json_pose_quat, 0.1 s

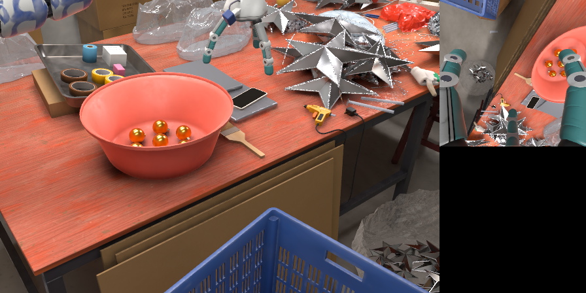R 814 -398 428, 0 0 -100, 0 100 0, 142, tips 0 -82 147, 71 41 147, -71 41 147. Camera 176 -1171 863, 49 67 -56, 80 -59 0
{"arm": {"position": [0.814, -0.398, 0.428], "rotation": [0.000, 0.000, -1.000, -0.001], "gripper": 0.142, "thumb": [0.000, -0.082, 0.147], "index": [0.071, 0.041, 0.147], "middle": [-0.071, 0.041, 0.147]}}

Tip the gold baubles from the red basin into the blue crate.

{"arm": {"thumb": [0.000, -0.081, 0.147], "index": [0.070, 0.041, 0.147], "middle": [-0.070, 0.041, 0.147]}}
